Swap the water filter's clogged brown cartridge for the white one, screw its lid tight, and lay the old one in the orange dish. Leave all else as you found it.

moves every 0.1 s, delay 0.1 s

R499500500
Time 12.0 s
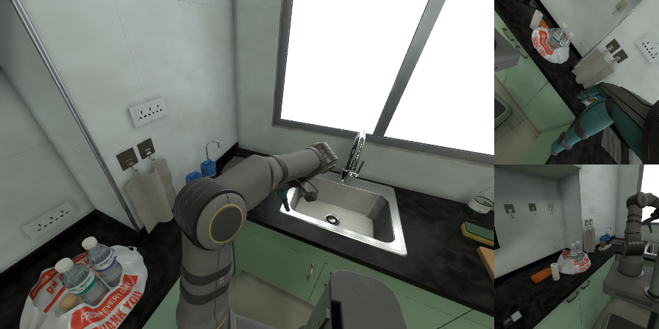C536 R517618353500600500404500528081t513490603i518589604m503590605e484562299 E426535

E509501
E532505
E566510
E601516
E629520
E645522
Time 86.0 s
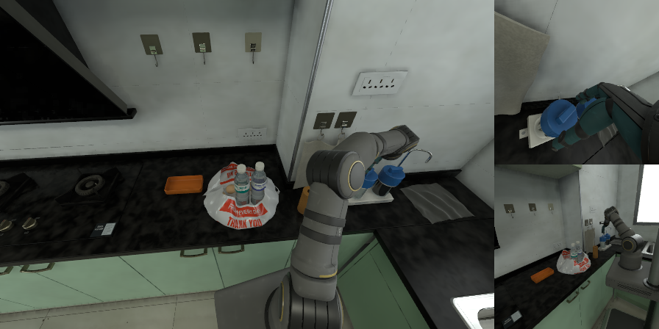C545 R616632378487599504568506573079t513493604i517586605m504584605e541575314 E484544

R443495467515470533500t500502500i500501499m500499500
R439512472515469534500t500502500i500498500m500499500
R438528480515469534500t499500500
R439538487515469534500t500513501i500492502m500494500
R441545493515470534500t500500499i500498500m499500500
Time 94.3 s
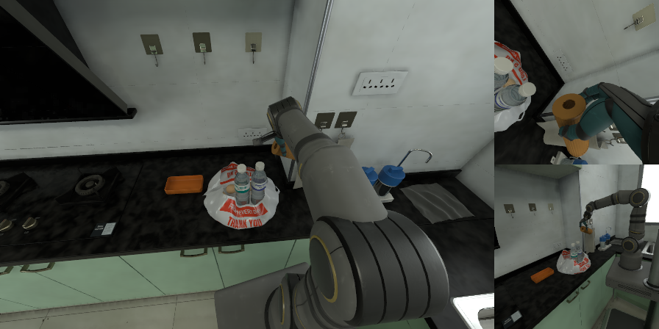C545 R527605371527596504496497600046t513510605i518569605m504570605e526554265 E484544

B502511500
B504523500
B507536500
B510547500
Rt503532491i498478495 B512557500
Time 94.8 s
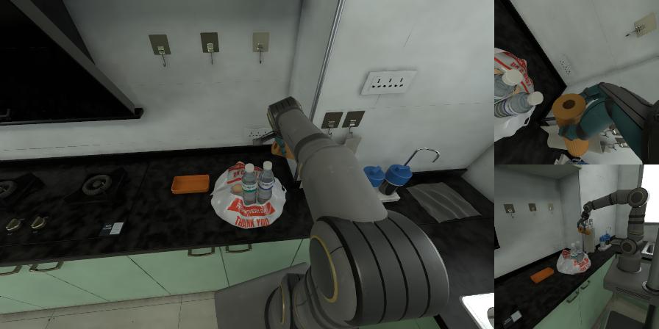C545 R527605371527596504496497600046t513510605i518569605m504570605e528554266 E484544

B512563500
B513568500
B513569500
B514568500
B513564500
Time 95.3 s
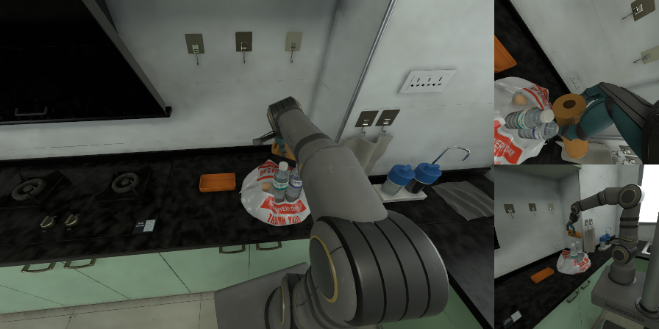C545 R527605371527596504496497600046t515510605i516569605m503569605e530554266 E484544

B512558499
B509549499
B507538500
B505526500
Rt500532491i500478496 B503513500
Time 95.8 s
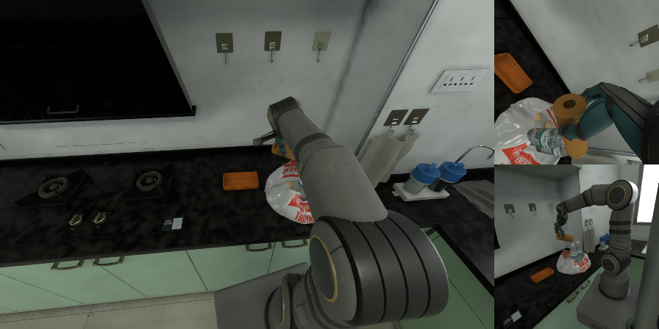C545 R528605371527596504496497600046t515510605i516569605m503569605e528554266 E484544

hold
hold
hold
hold
hold
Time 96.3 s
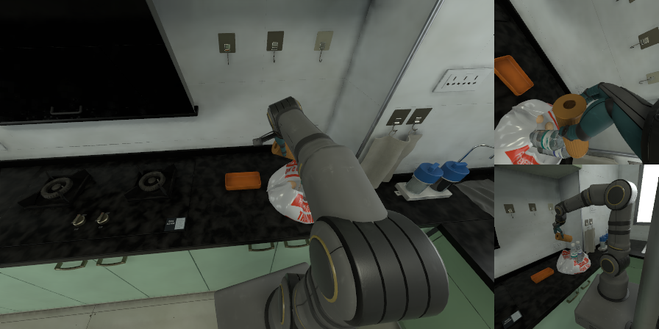C545 R527605371527596504496497600046t513510605i516569605m503569605e526554265 E484544

hold
R495506505
R488515511500500499500
R477530521500500498500
R466544530500499496500
R457555536500499494500
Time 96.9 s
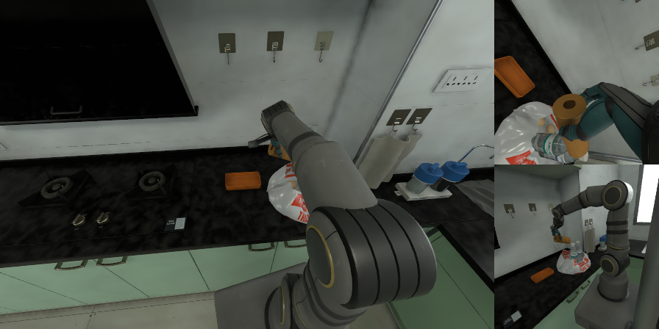C545 R524610374528596504496497600046t513510605i516569605m503569605e526554269 E484544

R451562540500499493500
R447566541500499491500
R444568541501498490500t500532492
R443568540501498488500
R443567539501497487500
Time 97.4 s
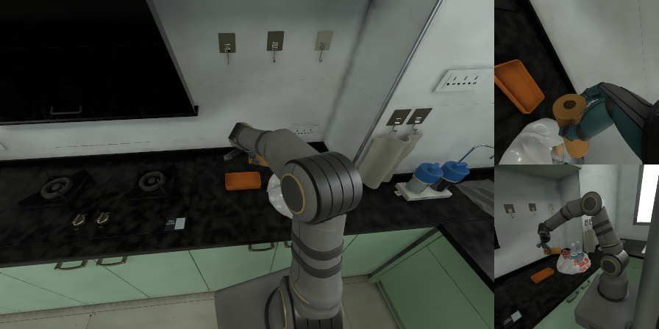C545 R506633389538592503495499600046t513510605i517569605m503569605e523559292 E484544

R445565537501498486500
R448561534501498485500
R457551527501498487500
R468538520501498489500
R481523512
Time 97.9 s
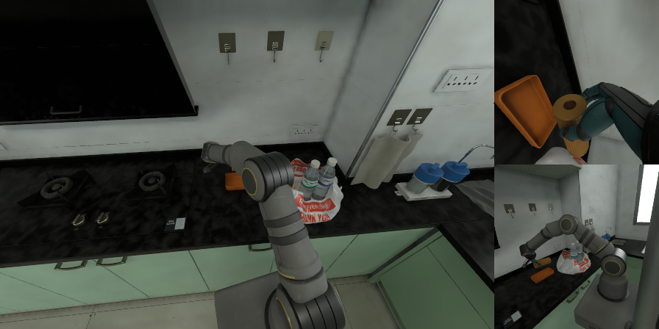C545 R487656402554584504493500600046t512510605i517568605m503569605e509579315 E484544

hold
hold
hold
hold
hold
hold
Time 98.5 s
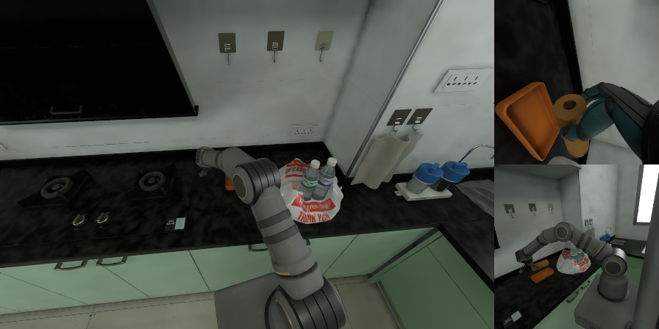C545 R483660404557582505491500600046t512510605i517568605m503569605e503586319 E484544

hold
hold
R501498500
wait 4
R501509498t503532491
R501519497
R502532496500499500500
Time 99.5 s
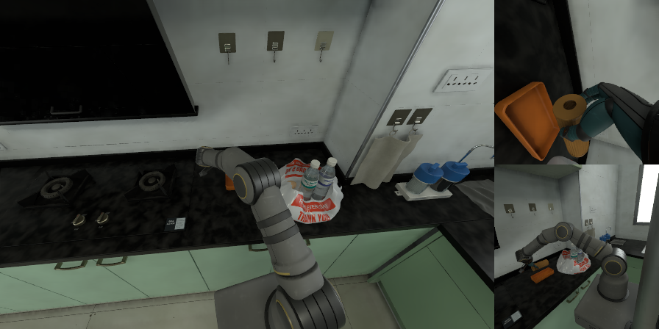C545 R483660404557582505491500600046t512510605i517568605m503569605e503586319 E484544

R501539497
R501541498
R501538498
R501529499
R501520499
